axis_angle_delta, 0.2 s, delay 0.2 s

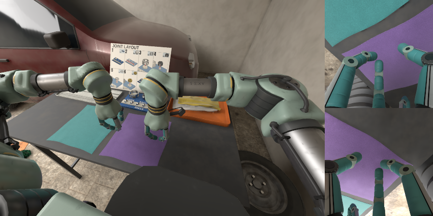R 371 132 70, 0 0 -100, -100 -6 0, 30, tips 0 -45 147, 10 6 147, -10 6 147. L 361 327 69, 1 0 -100, 100 5 1, 32, tips 0 49 147, 11 -6 147, -10 -5 146. Base. Head 18 42. Camera 105 29 484, 71 23 -67, 31 -95 0

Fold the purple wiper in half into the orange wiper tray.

right position: 0.0 0.0 0.0; gripper: 3.2; thumb: 0.0 -0.4 0.0; index: 0.0 0.0 0.0; middle: 0.0 0.0 0.0
left position: 0.0 0.0 0.0; gripper: 3.2; thumb: 0.0 0.0 0.0; index: 0.0 0.0 0.0; middle: 0.0 0.0 0.0
base: 0.0 0.0 0.0
